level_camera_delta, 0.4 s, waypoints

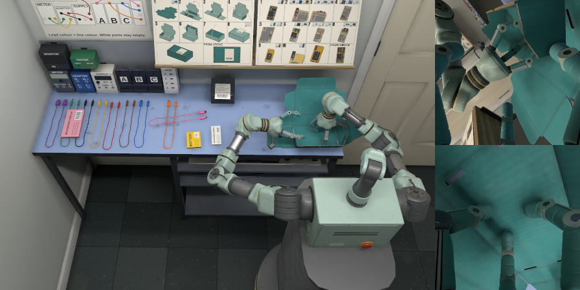R 481 1607 1184, 0 100 4, -86 2 -51, 42, tips 0 -29 144, 27 15 142, -23 14 144. L 342 1513 1139, 95 31 10, -32 94 9, 113, tips 0 64 147, 56 -32 147, -56 -33 147. Base. Camera 2421, -1 82 57, 100 1 0

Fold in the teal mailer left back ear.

R502514501501500500513t500494503i503503504m493504502 L441515566538503493501t500501500i500500499m500500500 B500500500
